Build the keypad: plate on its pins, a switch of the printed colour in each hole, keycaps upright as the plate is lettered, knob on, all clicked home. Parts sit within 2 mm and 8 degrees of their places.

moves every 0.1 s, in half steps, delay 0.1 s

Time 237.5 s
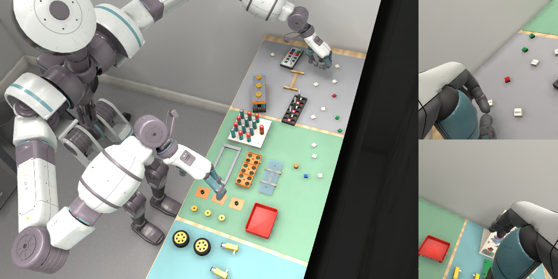C555 R454789408500600500585500448119t521486652i530630654m506630655e347768350 L575872592504600501421503561000t524454633i528430635m509446592e452774646

L564512403499514504500
L557530411499512506500
L552540424499510504500
L533546450500506502500
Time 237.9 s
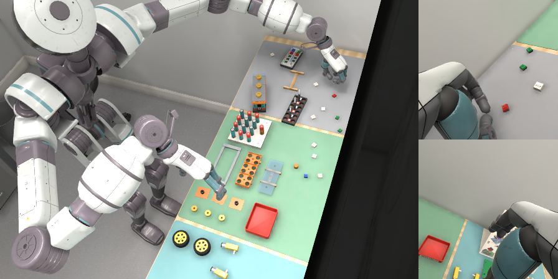C555 R454789408500600500585500448119t521486652i530630654m506630655e347768350 L587876573500600500427500568000t524455633i528430635m509446592e466787629

L518542476
L505526495
hold
hold
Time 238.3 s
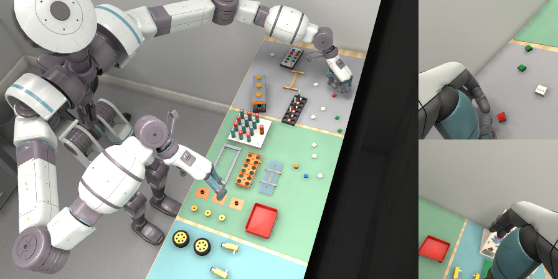C555 R454789408499600500585500448119t521486652i530630654m506630655e347768350 L590883568499600500428499570000t524455633i528430635m509446592e471794619

hold
L492514489
L484526481500500498500e497500505
L484532483
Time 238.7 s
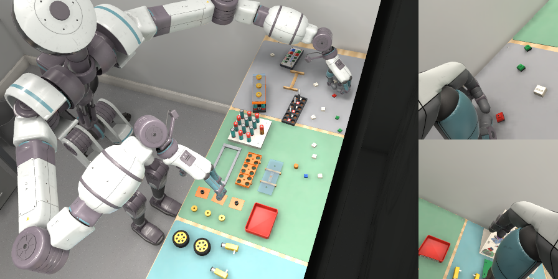C555 R454789408499600500585500448119t521486652i530630654m506630655e347768350 L589885566499600500428500569000t524455633i528430635m509446592e471794619

L493524493
L497516496
L500506498
hold
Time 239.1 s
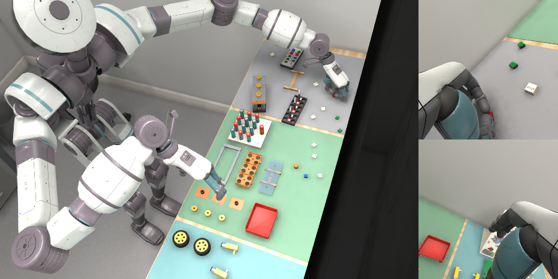C555 R454789408499600500585500448119t521486652i530630654m506630655e347768350 L588889565500600500428501569000t524455633i528430635m509446592e470795619

Lt500499500i500501500
Lt500495500i500504500
hold
Lt500499500i500504500
